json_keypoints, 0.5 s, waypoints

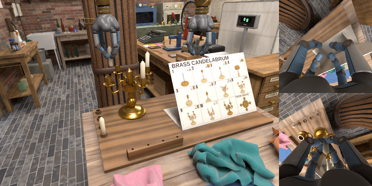R 417 -118 307, 4 0 -100, -37 93 -1, 14, tips 0 -15 180, 17 0 179, 1 18 180, -17 0 179. L 484 335 285, 0 0 -100, -15 99 0, 40, tips 0 30 179, 30 0 179, 0 -30 179, -30 0 179. Base. Camera 1278 -249 515, -86 27 -44, 32 95 -4
{"right": {"points": [412.6, -118.8, 426.8, 423.6, -134.1, 307.0, 410.9, -102.5, 306.7], "thumb": [0.0, -15.5, 179.6], "index": [17.3, -0.1, 178.7], "middle": [0.5, 18.2, 179.7], "ring": [-16.8, 0.0, 179.3]}, "left": {"points": [484.8, 334.5, 405.3, 479.9, 364.5, 285.4, 488.7, 305.1, 285.2], "thumb": [0.0, 29.8, 178.7], "index": [29.8, 0.4, 179.0], "middle": [-0.1, -29.8, 179.0], "ring": [-29.6, 0.3, 179.1]}, "base": [0.0, 0.0, 0.000]}

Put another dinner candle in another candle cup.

{"right": {"points": [396.9, -67.6, 443.7, 407.9, -75.0, 324.0, 397.1, -57.9, 323.7], "thumb": [0.0, -7.4, 175.6], "index": [7.3, 0.0, 172.7], "middle": [-0.5, 5.2, 172.7], "ring": [-4.8, 0.0, 173.4]}, "left": {"points": [485.3, 335.9, 404.7, 480.4, 365.7, 284.8, 489.2, 306.2, 284.7], "index": [29.9, 0.4, 178.9], "middle": [-0.1, -30.1, 179.0], "ring": [-29.7, 0.3, 179.0]}, "base": [0.0, 0.1, 0.000]}
